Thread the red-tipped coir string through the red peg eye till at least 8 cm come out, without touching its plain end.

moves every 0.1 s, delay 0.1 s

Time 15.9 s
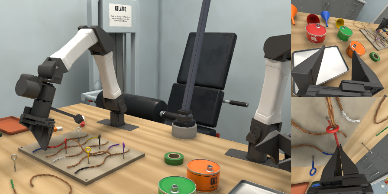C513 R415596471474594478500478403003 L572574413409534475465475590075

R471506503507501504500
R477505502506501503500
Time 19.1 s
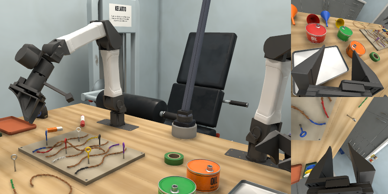C513 R405573475459581458505456410045 L572574413409534475465475590075

hold
hold
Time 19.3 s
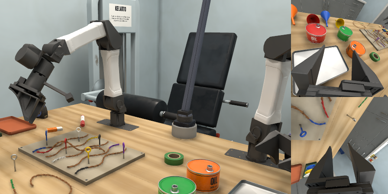C513 R405573475459581458505456410045 L572574413409534475465475590075

hold
hold
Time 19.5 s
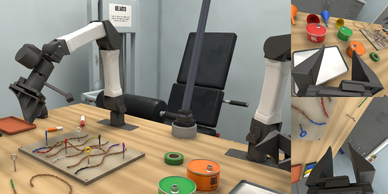C513 R405573475459581458505456410045 L572574413409534475465475590075

hold
hold
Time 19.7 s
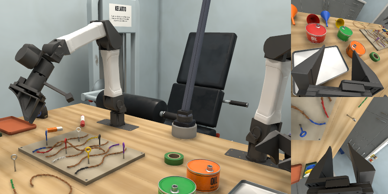C513 R405573475459581458505456410045 L572574413409534475465475590075

hold
hold
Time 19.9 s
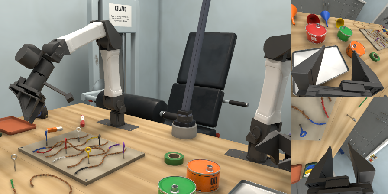C513 R405573475459581458505456410045 L572574413409534475465475590075

done
